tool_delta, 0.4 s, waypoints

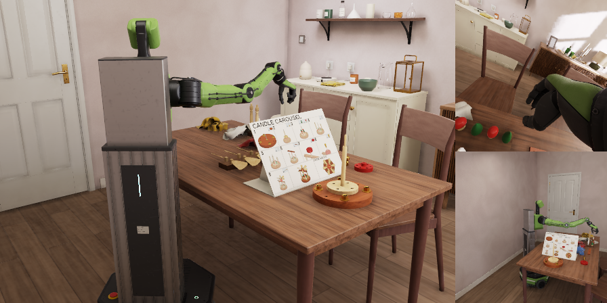R 306 452 2341, -3 99 16, 89 -4 45, 26, tips 15 26 124, 24 67 126, 6 67 125, -10 40 66. Base. Camera 672, -1 30 95, 100 2 0

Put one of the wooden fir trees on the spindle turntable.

R494498539500500500501t500500500i500501500r500500501 B500500500
